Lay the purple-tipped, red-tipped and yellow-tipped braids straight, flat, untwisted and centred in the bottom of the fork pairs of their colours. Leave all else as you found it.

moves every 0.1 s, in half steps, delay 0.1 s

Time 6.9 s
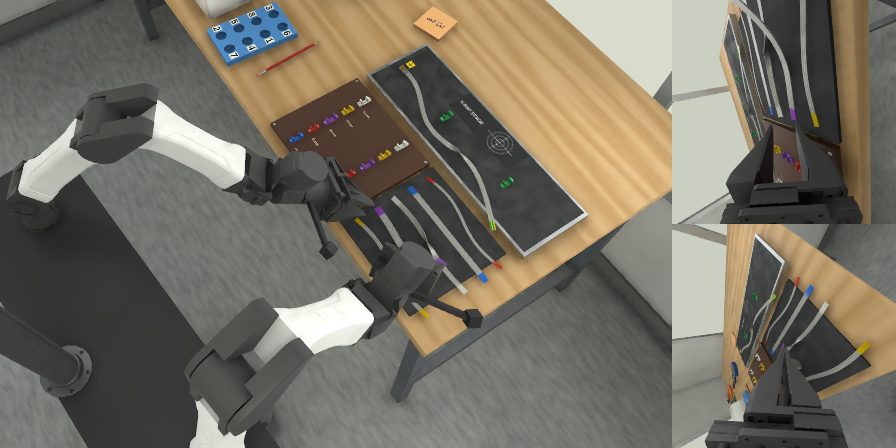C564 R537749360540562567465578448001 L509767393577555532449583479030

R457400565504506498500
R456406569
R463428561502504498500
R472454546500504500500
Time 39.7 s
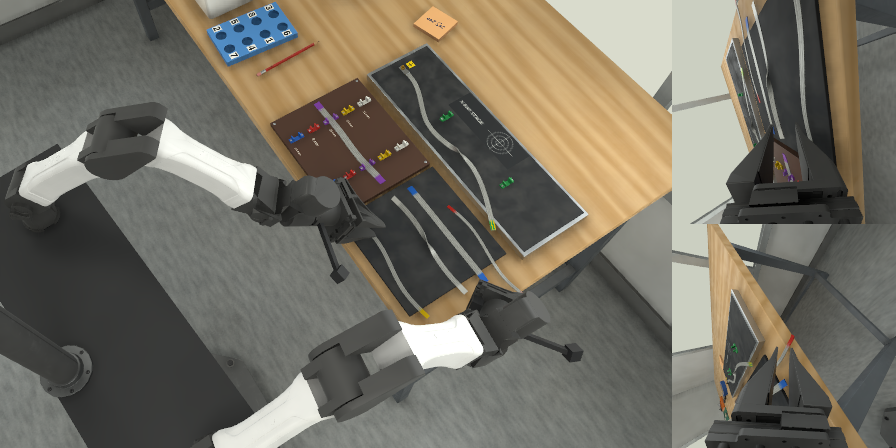C564 R582775347536564568467577445016 L514768382577555531448583480030

R515532517
R508532521
R502528522500500502500
R498520520500498504500
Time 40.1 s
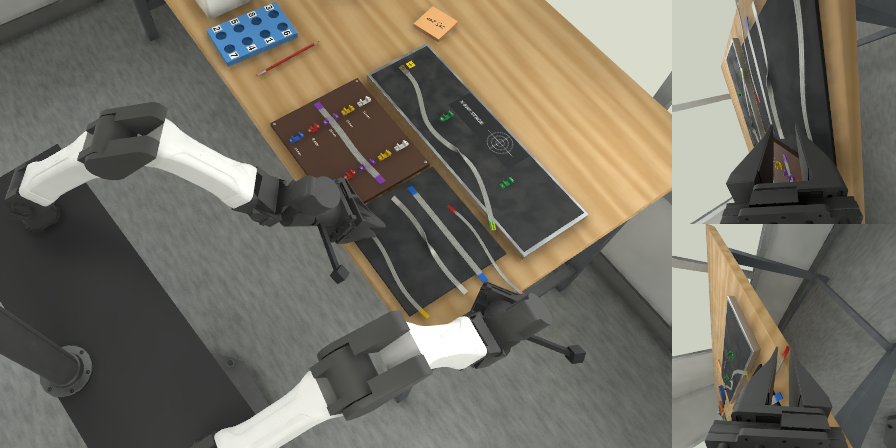C564 R584779349536564568466577446016 L514768382577555531448583480030

hold
hold
hold
hold
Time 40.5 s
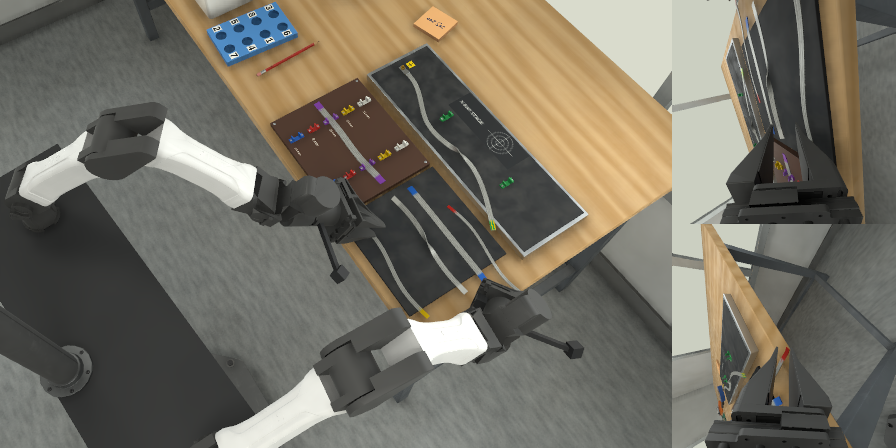C564 R584780351535564568466576445016 L514768382577555531448583480030

R496512506
R493516507500500502497
hold
R496516504498500502497
hold
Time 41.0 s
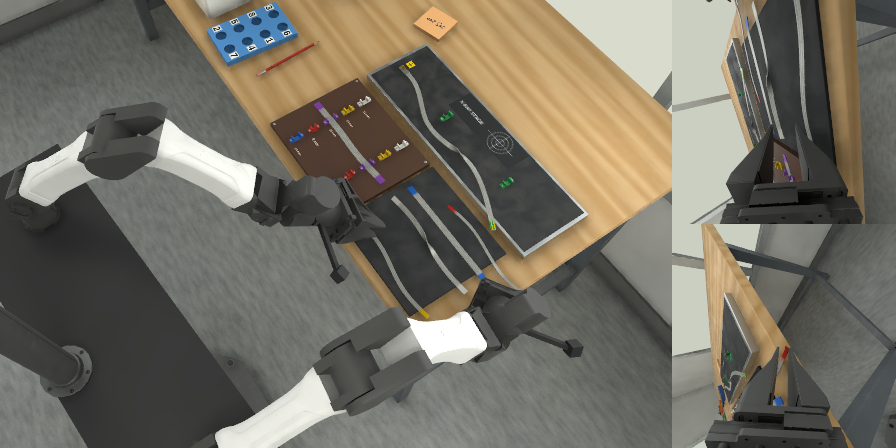C564 R584780352536564568466577445011 L514768382577555531448583480030

R496516502498500502497
hold
hold
hold
R500482502508500497500
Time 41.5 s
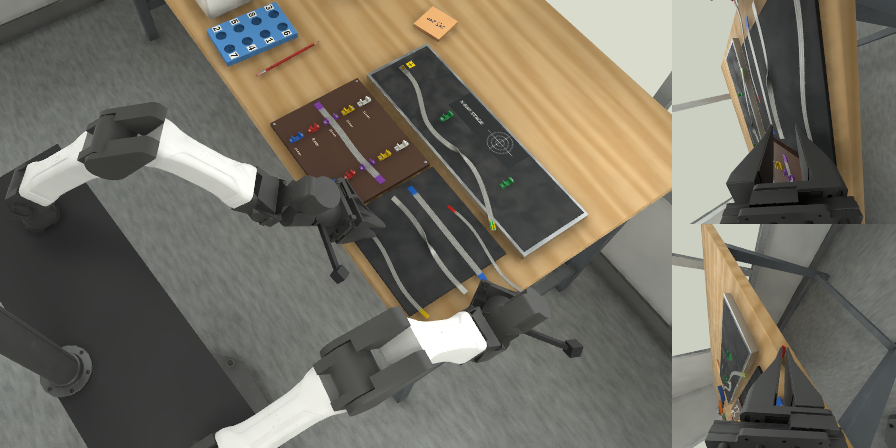C564 R584780352536564568466577445005 L514768382577555531448583480030

R502452500519502489500
R496440504529502484500
R496442504534504481500
R498456504536504479500
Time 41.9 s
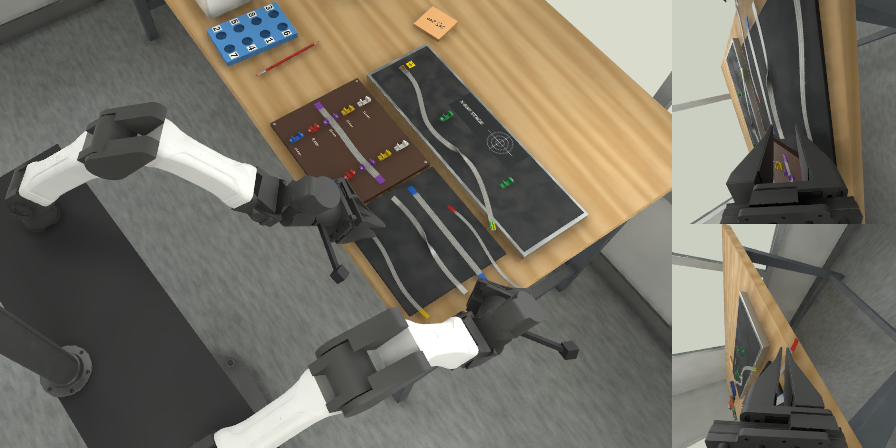C564 R583775352541551576471586458005 L514768382577555531448583480030

R498470502536504479500
R500476502536504479500
R500490500534504483500
R494512496523502492500
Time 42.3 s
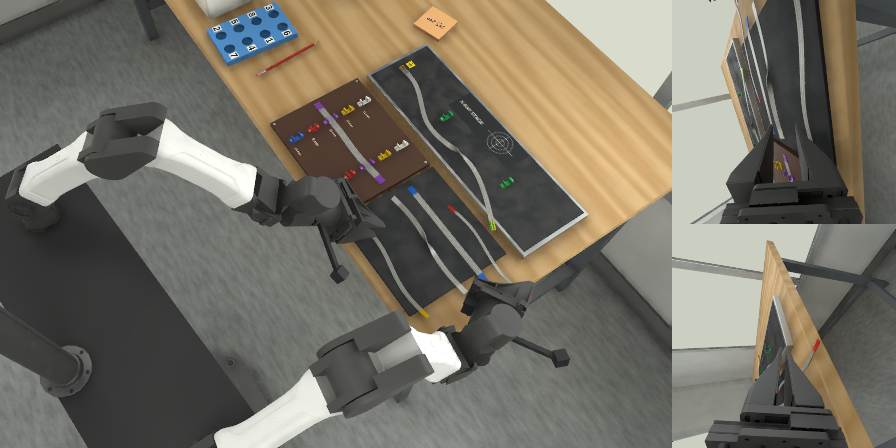C564 R583768353548527583483596478005 L514768382577555531448583480030

R491526493512500499504
hold
hold
hold
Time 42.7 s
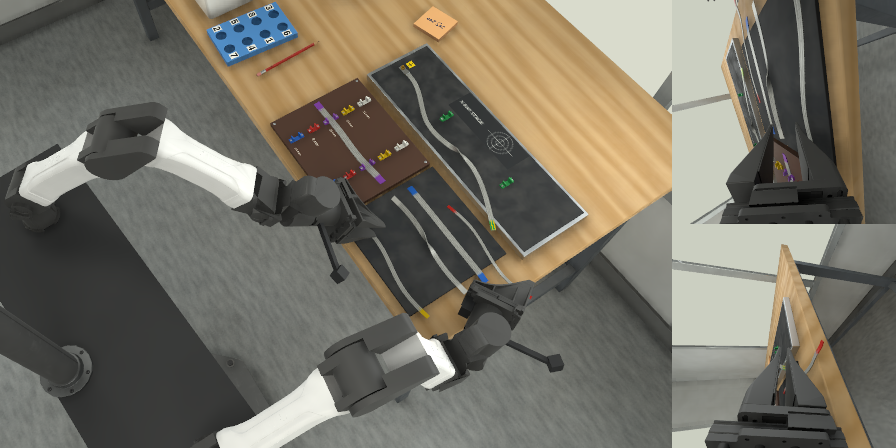C564 R583768353550518585487598486008 L514768382577555531448583480030

R496516496500500502497
hold
R496516494500500504503
hold
